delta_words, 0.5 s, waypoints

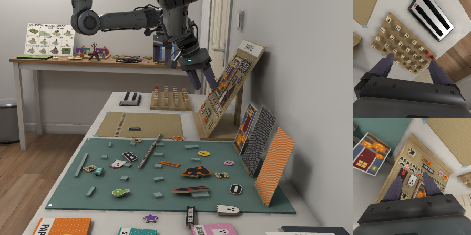R 106 230 1171, 44 88 19, -73 23 65, 55. L -60 221 1647, 0 100 0, -53 0 85, 94. Base. Camera 1214, 1 29 96, 100 -4 0

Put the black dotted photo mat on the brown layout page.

R right 89 up 17 near 165 tipnear 12 ccw 22 L right 0 B500500500
